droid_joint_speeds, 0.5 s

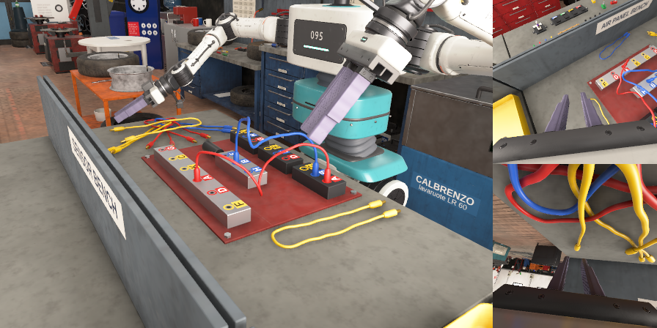R joints 95 83 -124 109 6 -38 -84, 562 -505 933, 83 -24 -50, 28 96 0, 30. L joints 107 85 -82 109 99 -79 2, 482 384 1133, 51 -23 -83, -41 -91 0, 30. Torso joints 385. Base. Camera 896 838 1342, -49 -77 -41, -85 53 1

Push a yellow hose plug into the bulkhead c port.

[-0.21, -0.12, -0.01, -0.11, -0.30, 0.00, 0.35, 0.77, 0.00, 0.00, 0.00, 0.00, 0.00, 0.00, 0.00, 0.77, 0.000, 0.000, 0.000, 0.000]
